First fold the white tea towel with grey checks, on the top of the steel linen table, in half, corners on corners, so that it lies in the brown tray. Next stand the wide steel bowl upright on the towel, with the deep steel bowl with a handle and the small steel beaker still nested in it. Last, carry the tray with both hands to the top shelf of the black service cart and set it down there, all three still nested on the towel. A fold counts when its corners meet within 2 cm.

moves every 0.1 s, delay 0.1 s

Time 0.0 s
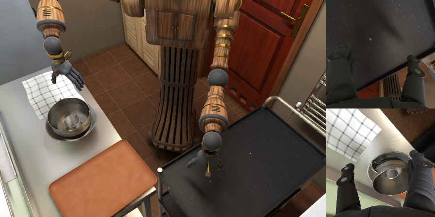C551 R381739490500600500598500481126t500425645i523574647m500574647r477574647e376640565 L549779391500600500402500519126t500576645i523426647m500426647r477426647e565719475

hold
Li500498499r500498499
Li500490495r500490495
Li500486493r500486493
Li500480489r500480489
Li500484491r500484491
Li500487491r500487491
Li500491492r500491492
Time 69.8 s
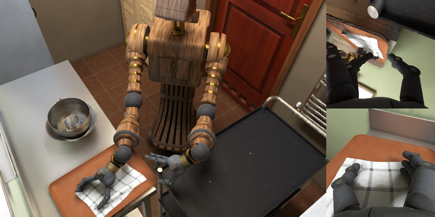C551 R421787361440541431421485560101t500440645i523558647m500558647r477558647e461771486 L496777381427567486549537421035t500527645i523400632m500474646r477400632e557771466

hold
Rr500501499
R499508500
R499510500
R499511500
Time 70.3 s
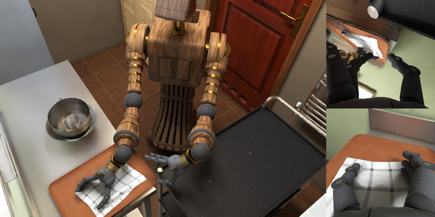C551 R421787361440541431421485560101t500440645i523558647m500558647r477559646e461771486 L496777381427567486549537421035t500527645i523400632m500474646r477400632e557771466

Rt500499500
hold
R499511501501501498500r500499501
hold
hold
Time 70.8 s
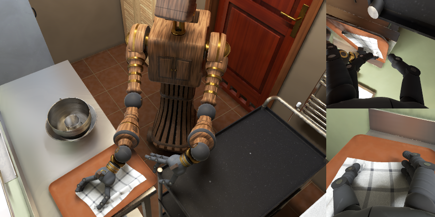C551 R421787361440541431421484560101t500440645i523558647m500558647r477560646e461771486 L496777381427567486549537421035t500527645i523400632m500474646r477400632e557771466

R500510499500501497500t500493500i500506500m500506500r500505501
R500510497499503497500t500492500r500506501
R500510497499503497500t500491500r500506500
R500510497500503497500r500504500
Rt500495499i500501500
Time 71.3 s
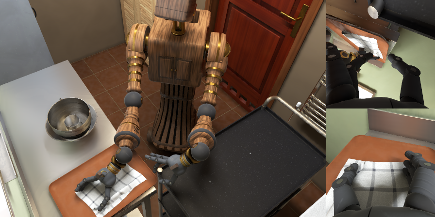C551 R422787360438541433423486562112t500434645i523563647m500564647r477565647e462768485 L496777381427567486549537421035t500527645i523400632m500474646r477400632e557771466

R499510499t500497499
R499511499500501498500
Rt500498499
R499510500r500499500
Rt500499499r500499500
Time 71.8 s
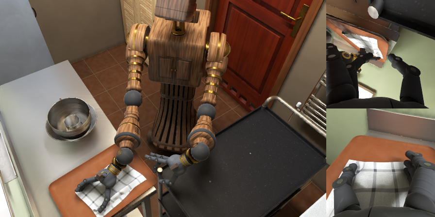C551 R422787360437541434424486564114t500432645i523564647m500564647r477567647e462764483 L496777382427567486549537421035t500527645i523400632m500474646r477400632e557771466

Rr500499500
Rt500494499i500505500m500505500r500504500
R500510499499501498500t500492499i500507500m500507500r500506500
R500510498498502498500r500506500
R500510497499503498500t500496500r500505500
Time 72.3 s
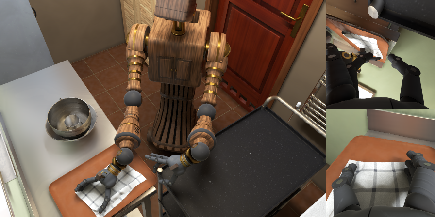C551 R422787359437541434424486564121t500429644i523569647m500568647r477569647e462764483 L496777381427567486549537421035t500527645i523400632m500474646r477400632e557771466

R500510497499503499500t500499501r500504500
Rt500501501r500502500
R499510500
R499510500500500498500
Rr500499500
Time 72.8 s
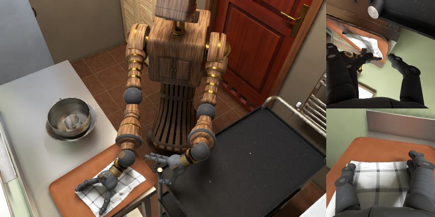C551 R423787358435540435426487566125t500428645i523571647m500571647r477574647e462757481 L496777381427567486549537421035t500527645i523400632m500474646r477400632e557771466

Rr500498500
Rt500498500m500501500
R498507501499500497500
R499504501498500496500
R499499501r500498501
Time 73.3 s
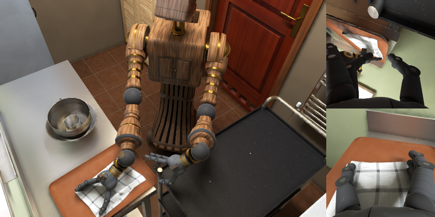C551 R423787358436540435426489566126t500427645i523571647m500572646r477574646e462760482 L496777381427567486549537421035t500527645i523400632m500474646r477400632e557771466

R499495501r500497501
R499488502499499498500r500497501
R499482503499498499500
R499484504500498500500r500499500
R499488503500498501500r500501500
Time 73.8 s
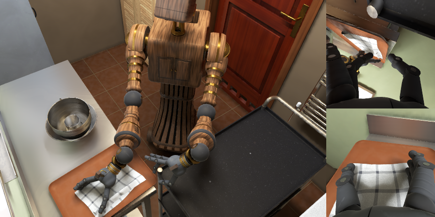C551 R422781359438541433424491565126t500426645i523571647m500572646r477571647e462765484 L496777381427567486549537421035t500527645i523400632m500474646r477400632e557771466

R499494502r500501500
hold
hold
hold
Lt500502501i500497498m500498501r500497498
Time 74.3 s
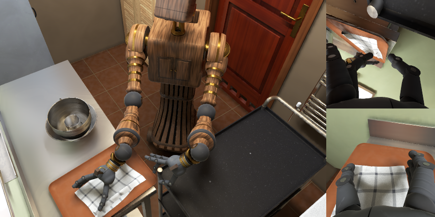C551 R422779360439541432423490564126t500426645i523571647m500572646r477572647e462767484 L496777381427567486549537421035t500527645i523400632m500474646r477400632e557771466

Lt500514504i500504503m500486504r500504503
Lt500532504i500515510m500474504r500515510
Lt500541501i500523514m500460500r500523514
Lt500536497i500521511m500463496r500521511
Li500514507m500475496r500514507
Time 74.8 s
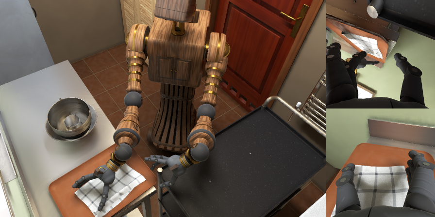C551 R422779360439541432423490564126t500426645i523571647m500572646r477572647e462767484 L496777381427567486549537421082t500550650i523412640m500451651r477412640e557771466

Lt500514496
Lt500509497
Lt500505498
R501494505500499499500t500508500i500492500m500491500r500492500 L500498501501498500500t500493499i500509500m500509500r500509500
R503485514501497498500t500511500i500488500m500488500r500488500 L500496501504495500500t500488500i500512500m500512500r500512500
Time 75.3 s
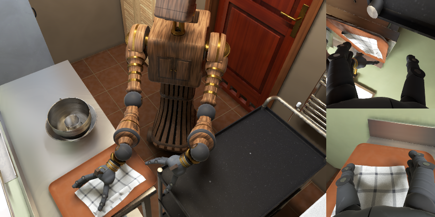C551 R422779360439541432423490563126t500426645i523571647m500572647r477572647e462768485 L496777381427567486549537421126t500575645i523426647m500426647r477426647e557772466

R504476523502496496500t500511500i500489500m500488500r500489500 L501493502506492500500t500488500i500511500m500511500r500511500
R505469530502494495500t500508499i500489499m500489499r500489499 L501491503508490501500t500491499i500510499m500510499r500510499
R505465535502493495500t500507499i500489500m500489500r500489500 L501491503509489501500t500493499i500510499m500510499r500510499
R506463537503493494500t500506499i500489500m500488500r500489500 L501490503510488501500t500494500i500511500m500511500r500511500
R506462538503493494500t500507499i500488500m500487500r500488500 L501489503511487501500t500494500i500512500m500512500r500512500
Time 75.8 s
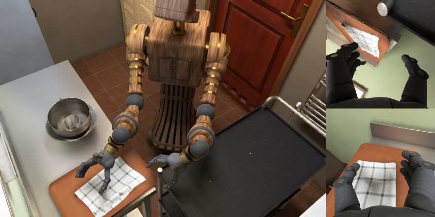C551 R424766373448547428417494556098t500439645i523555647m500555646r477555647e463779490 L496774382429568484560547435100t500561645i523443647m500443647r477443647e557772467

R504461539503492494500t500508500i500488500m500488500r500488500 L501491503511487501500t500493500i500512500m500512500r500512500
R501463541503491493500t500509500i500490500m500495500r500489500 L501493503510488501500t500492500i500512500m500512500r500512500
R498465543503490493500t500509500i500495500m500495500r500495500 L501495503510488501500t500491500i500511500m500511500r500511500
R495468544503488493500t500510500i500497500m500496500r500496500 L501497503511487501500t500491500i500505500m500505500r500505500
R491471546502487493500t500510500 L501498503511487501500t500490500i500505500m500505500r500505500
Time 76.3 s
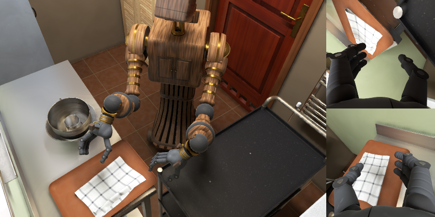C551 R427747394466555424409502542075t500449645i523540647m500542647r477540647e456781491 L497770383432570481571558461075t500552645i523460647m500460647r477460647e555772467

R487474547502486493500t500503500i500497500r500497500 L500500503510487501500t500490500
R485477546503485492500i500499500r500499500 L500500503510488501500t500490500
R484478546503484492500t500502500i500499500m500499500r500499500 L501500503510488501500t500495500i500505500m500505500r500505500
R483479545502485493500t500511499i500495500m500494500r500495500 L501500502510488501500t500497500i500501500m500501500r500501500
R481481544503486492500t500504500i500501500m500499500r500501500 L501500502510489501500t500495499i500503499m500503499r500503499
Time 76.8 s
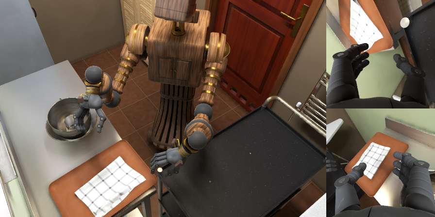C551 R420732421498561421402514513064t500456645i523538647m500538647r477537647e418775501 L498770385435573479576565494056t500540645i523466647m500466647r477466647e554772468

R477484544504488491500t500505500i500498500m500498500r500498500 L501499503509489501500t500498500i500498500m500498500r500498500
R473486544505491490500t500499500i500502500m500503500r500503500 L501500503509489500500
R468490543506494488500r500502500 L501500502507491500500
R463494541508497486500 L501499501505494501500i500499500m500499500r500499500
R459499537509501485500 L500500501503497501500
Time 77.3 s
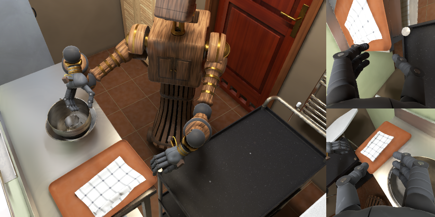C551 R409726443520565426404528498058t500461645i523537647m500537647r477537647e391765523 L498770385439576478574565518055t500538645i523465647m500465647r477465647e553772468

R456503532510505485500i500501500 L500500501
R454507529511507485500
R453509527511509485500
R453510526512510485500
R454511525512509486500
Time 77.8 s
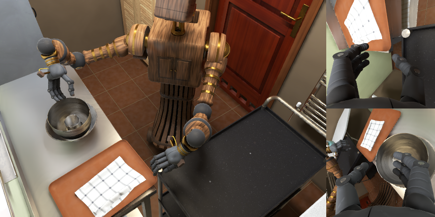C551 R386729460533570436416553514060t500461645i523538647m500538647r477538647e376753553 L498770386439576479573565521056t500538645i523464647m500464647r477464647e553772468

R454512525511509486500
R455514525511509486500
R459521524510506486500
R465531520509503486500
R474541515506499487500
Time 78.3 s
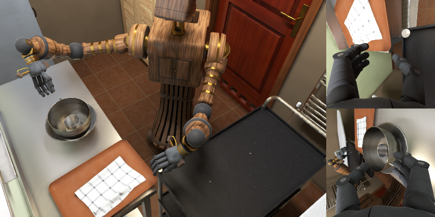C551 R361737474544571445437568538060t500461645i523538647m500538647r477538647e374747563 L498770386439576479573565521056t500538645i523464647m500464647r477464647e553772468

R483546510503496489500
R490539507502496492500
R495528504501496494500
R498515502
hold
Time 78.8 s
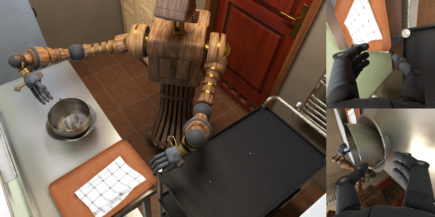C551 R353757480560564452450577540060t500461645i523538647m500538647r477538647e375751563 L498770386439576479573565521056t500538645i523464647m500464647r477464647e553772468

hold
hold
hold
hold
hold
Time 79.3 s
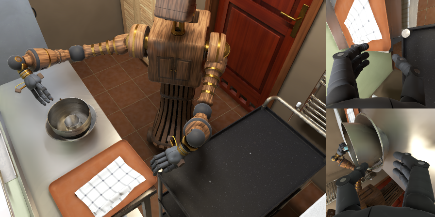C551 R353758480560564453450577540060t500461645i523538647m500538647r477538647e375752563 L498770386439576479573565521056t500538645i523464647m500464647r477464647e553772468

L501500500
hold
hold
hold
R502502499t500505500i500495500m500495500r500495500
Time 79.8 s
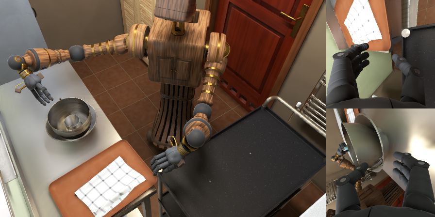C551 R353758480560564453450577540060t500461645i523538647m500538647r477538647e375752563 L498771386439576479573565521056t500538645i523464647m500464647r477464647e553772468

R505506497 L500499500
R506509496t500505500i500495500m500495500r500495500
R507510496t500505500i500495500m500495500r500495500
R508513495t500505500i500495500m500495500r500495500
R509516494t500505500i500495500m500495500r500495500
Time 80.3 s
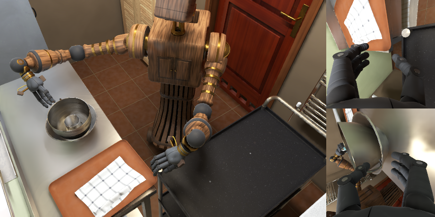C551 R355762478560564453449577540050t500465645i523533647m500533647r477533647e375752565 L498771386439576479573565521056t500538645i523464647m500464647r477464647e553772468

R509518494t500505500i500495500m500495500r500495500
R508518494t500505500i500495500m500495500r500495500
R507517495t500505500i500495500m500495500r500494500
R506515496t500505500i500495500m500495500r500495500
R505513497t500505500i500495500m500495500r500495500
